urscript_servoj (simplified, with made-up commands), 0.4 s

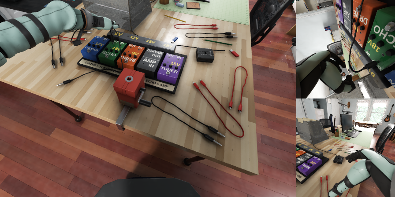R joints 97 131 -80 124 -67 44 -154, 441 -373 270, 18 62 -76, 96 -27 0, 81, tips 13 -10 103, 18 89 104, 3 90 105. L joints 91 51 -76 63 133 -26 -101, 775 149 150, 85 -3 -52, 4 100 0, 13, tips 14 -21 90, 14 -58 91, 5 -36 62. Torso joints 163. Base. Head -1 44. Camera 193 -3 472, 54 -2 -84, -2 -100 0
right: servoj([1.6998, 2.2915, -1.3894, 2.1649, -1.1727, 0.7677, -2.6817])
right: rq_move(0)
right: set_thumb([0.013, -0.010, 0.103])
right: set_index([0.018, 0.089, 0.104])
right: set_middle([0.003, 0.090, 0.105])
left: servoj([1.5926, 0.8986, -1.3207, 1.0912, 2.3180, -0.4587, -1.7545])
left: rq_move(213)
left: set_thumb([0.014, -0.021, 0.090])
left: set_index([0.014, -0.058, 0.091])
left: set_middle([0.005, -0.036, 0.062])
set_torso([0.163])
set_base([0.000, 0.000, 0.0000])
set_head([-0.0236, 0.7688])

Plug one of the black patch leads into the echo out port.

right: servoj([1.6996, 2.2902, -1.3908, 2.1640, -1.1721, 0.7668, -2.6824])
left: servoj([1.5009, 0.8209, -1.2624, 0.9946, 2.3651, -0.4483, -1.9087])
left: rq_move(211)
left: set_index([0.015, -0.058, 0.091])
left: set_middle([0.005, -0.037, 0.062])
set_base([0.000, 0.000, -0.0004])
